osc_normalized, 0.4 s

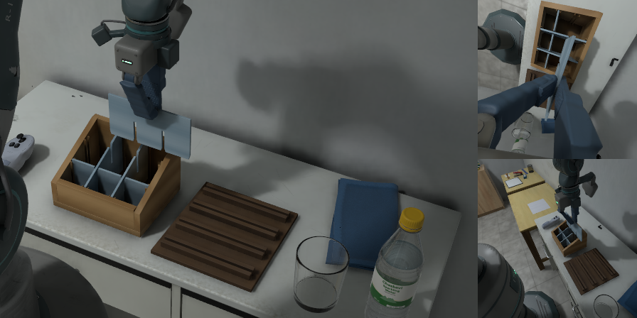R 512 34 198, 2 0 -100, 100 -3 2, 3. Camera -361 -442 880, 74 27 -61, 39 -92 6

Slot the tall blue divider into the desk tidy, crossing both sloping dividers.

[0.066, 0.307, -0.072, -0.002, -0.010, 0.013, 1.00]
